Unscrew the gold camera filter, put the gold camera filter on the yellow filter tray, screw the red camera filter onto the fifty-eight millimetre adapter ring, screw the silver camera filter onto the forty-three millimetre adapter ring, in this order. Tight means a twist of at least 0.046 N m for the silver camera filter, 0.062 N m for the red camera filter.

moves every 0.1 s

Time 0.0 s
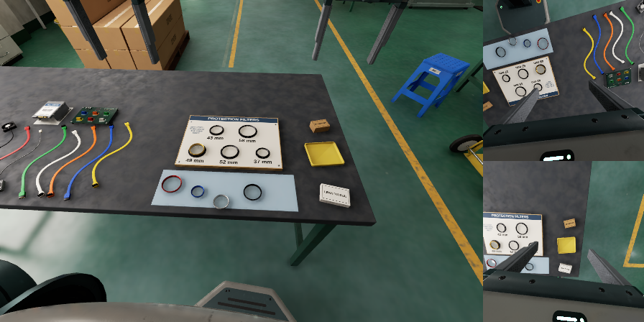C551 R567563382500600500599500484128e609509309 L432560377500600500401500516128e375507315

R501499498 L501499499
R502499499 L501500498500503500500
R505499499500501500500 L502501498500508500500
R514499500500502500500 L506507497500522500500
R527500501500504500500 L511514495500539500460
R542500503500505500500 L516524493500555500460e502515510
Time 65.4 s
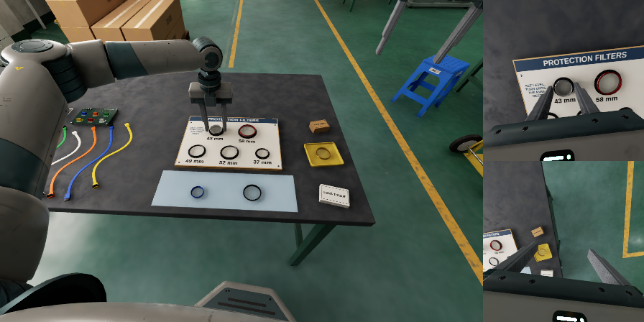C551 R611563386500600500594500465128e620513303 L478630390500600500600500508053e406550344

L500499499500424500500e504497501
L500498499500424500500
L499499499500425500500
L500499499500425500500
L499499499500425500500e503500501
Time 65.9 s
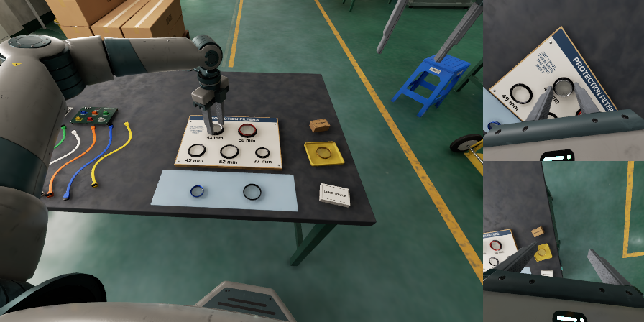C552 R611562386500600500594500465128e620512303 L478628390500600500545500589053e406548344

L500499499500424500500
L500499499500428500496
L500499499500447500500
L500499499500469500496e503500501
L499499499500487500496
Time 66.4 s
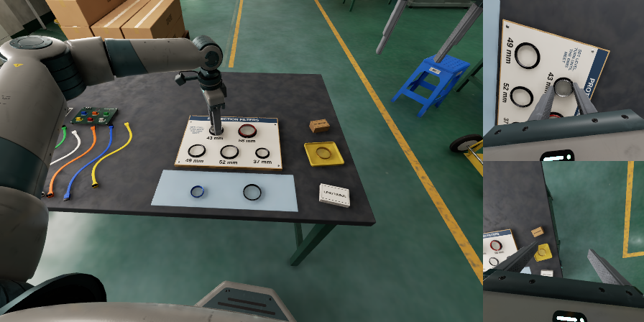C551 R611563386500600500594500465128e620513303 L478629390500600500466500594048e407549344

L499499499500496500496
L500500499500499500496
hold
L500500499500500500496
L500500499500504500500
L500500499500523500505
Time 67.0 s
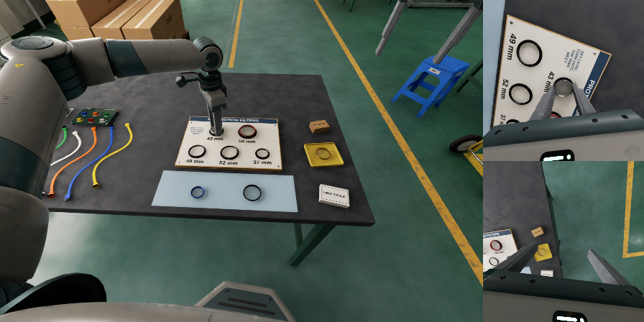C551 R611564386500600500594500465128e620513303 L478630390500600500460500592044e407549345

L500500499500545500500e502501500
L500500499500563500500
L500500499500571500500
L500500499500575500500e501503500
L500500499500576499500
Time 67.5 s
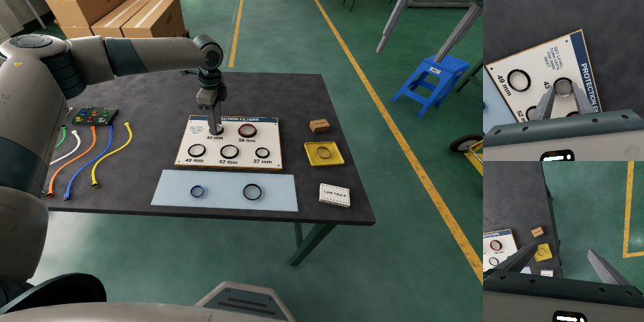C551 R611563386500600500594500465128e620513303 L478629390499600500534500594044e407548344

L500500499500576499500
L500500499500575500500e503503501
L500500499500575500500
L500500499500576500500
L500500499500576500500e503503501
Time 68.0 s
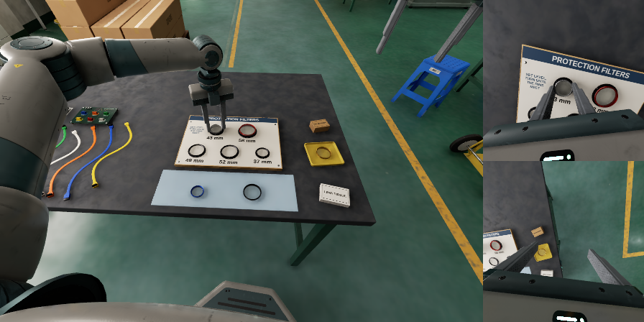C551 R611563386500600500594500465128e620513303 L478629390500600500598500520044e407549344

L500500499500576500500
L500500499500575500500e502502501
L500500499500572500500
L500500499500553500500
hold
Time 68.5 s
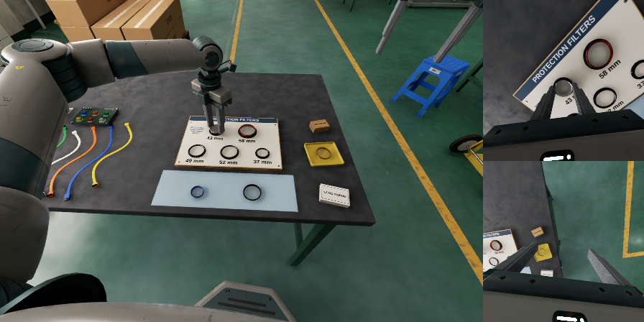C551 R611563386500600500594500465128e620513303 L478629390500600500572500430044e406550344

hold
hold
hold
hold
L500500499500500500510
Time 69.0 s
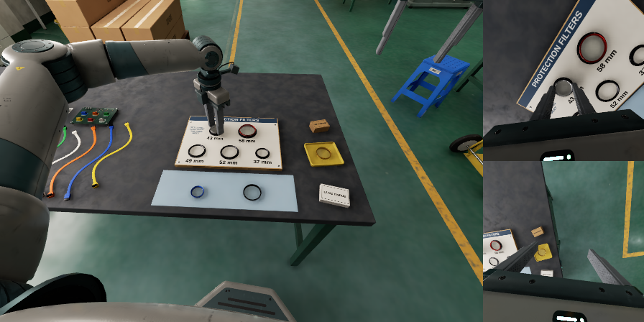C551 R611563386500600500594500465128e620513303 L478629390500600500564500423044e406550344

L500500499500500500509
hold
hold
L499498499500496500500
L499498499500477500500e501499501
L499498499500455500500
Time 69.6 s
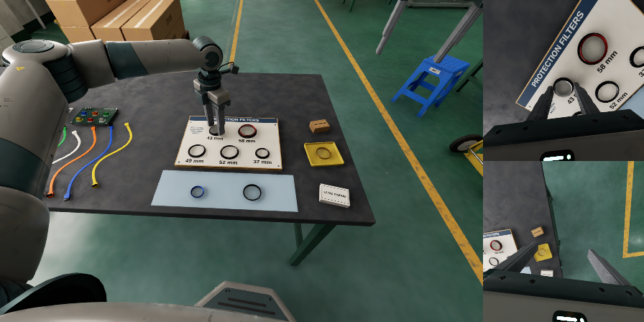C552 R611563386500600500594500465128e620513303 L478629390500600500568500427053e406550344

L500499499501436500500e502499501
L500499499501428500500
Re495502504 L500499499501424500500e503498501
L500499499500423500500
L500499499500423500500
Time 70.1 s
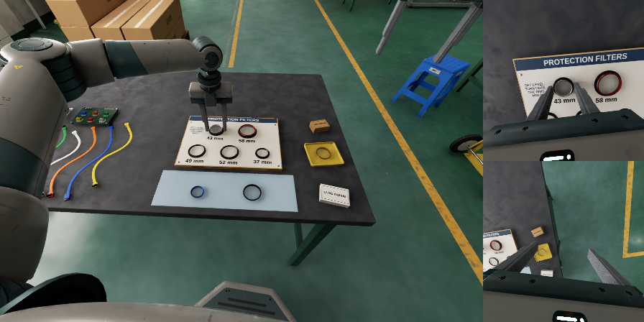C551 R611563386500600500594500465128e620513303 L478629390500600500599500511053e406549344

L500498499500423500500e503500501
L499499499500423500500
Re496501504 L499499499500423500500e503498501
L499499499500423500500
L500499499500423500500
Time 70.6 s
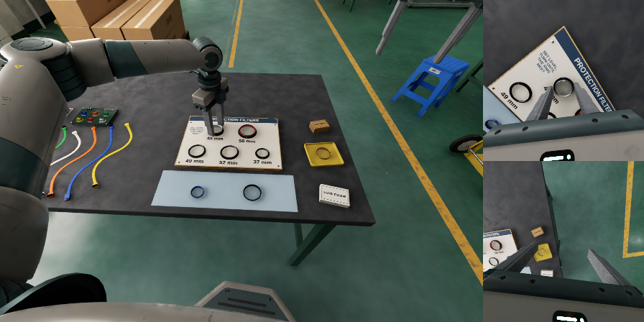C551 R611563386500600500594500465128e620512303 L478629390500600500541500591053e406549344

L500498499500423500500e503500501
Re496505504 L500499499500423500500
L499499499500423500500e505497502
L500499499500423500500
L500498499500423500500
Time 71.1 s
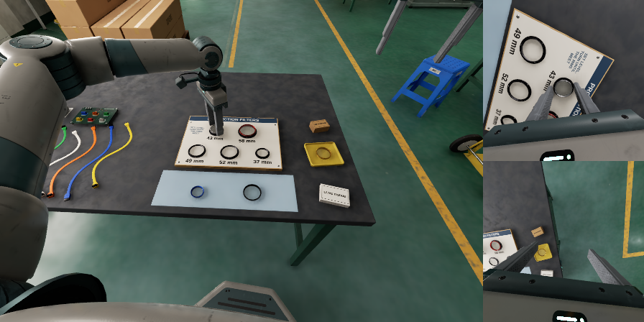C552 R611563386500600500594500465128e620513303 L478629390500600500442500581053e407548344

Re495502504 L500499499500423500500e503499501
L500499499500423500500
L500499499500426500497
L499499499500446500500
L499499499500468500497
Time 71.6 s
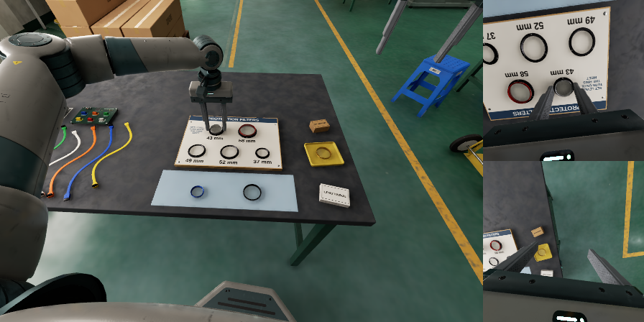C552 R611563386500600500594500465128e620512303 L478629390500600500400500503050e407548344

hold
L500499499500495499497
hold
L500499499500500500497
hold
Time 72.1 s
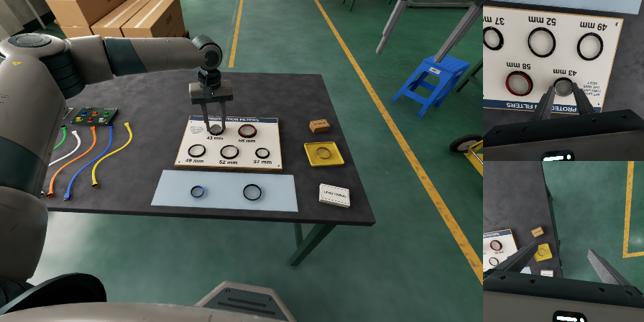C552 R611563386500600500594500465128e620512303 L478629390500600500401500484045e407548344

L500499499500504500500e502498500
L500499499500524500500e503500501
L500499499500546500500
L500499499500564500500e503502501
L500499499500572500500
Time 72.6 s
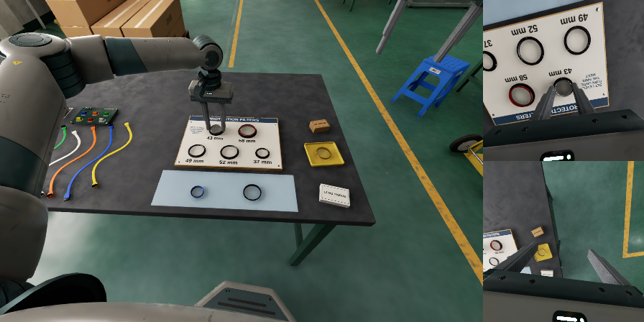C552 R611563386500600500594500465128e620512303 L478629390500600500402500521045e407548344

L500499499500575500500
L500499499500577500500e503503501
L500499499500577499500
L500499499500577499500
L500499499500577499500e501501500
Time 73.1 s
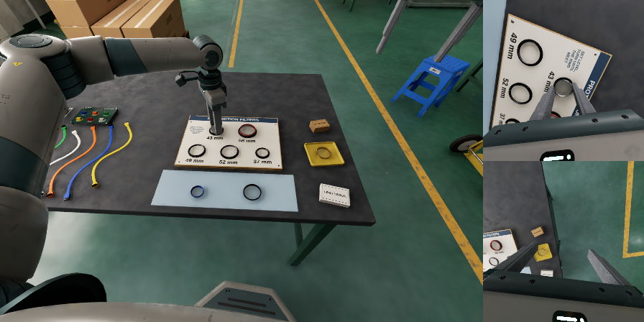C551 R611563386500600500594500465128e620512303 L478629390500600500468500595045e407548344

L500499499500577500500
L500499499500577500500
L500499499500577500500
L500499499500577500500e501503500
L500499499500577500500
